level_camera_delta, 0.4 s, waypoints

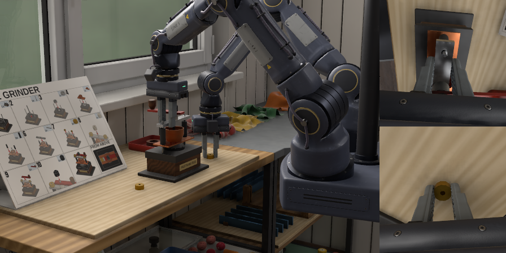R 63 491 1831, 0 100 0, 99 0 14, 22. L -64 354 1660, 0 100 1, -83 -1 55, 21. Base. Camera 520, 0 22 98, 100 0 0

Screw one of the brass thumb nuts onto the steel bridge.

R503428503501482500478 L500497501499500501479 B500500500
